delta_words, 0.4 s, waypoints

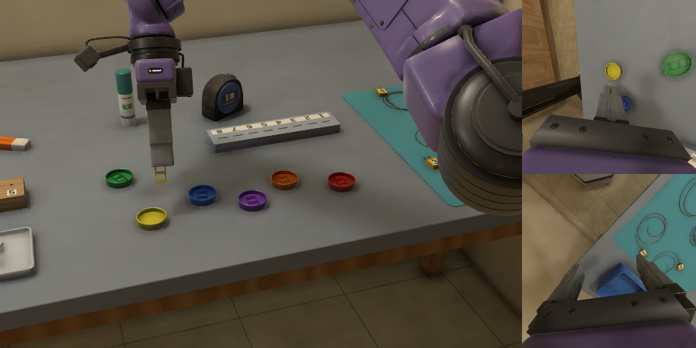R 551 397 885, 0 100 0, -96 0 28, 94. L -130 459 786, 6 87 -49, -12 50 86, 1. Camera 537, 0 52 85, 100 0 0

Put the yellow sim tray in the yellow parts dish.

R right 0 L left 12 down 21 near 29 tipnear 5 cw 1 tipright 1 close 1
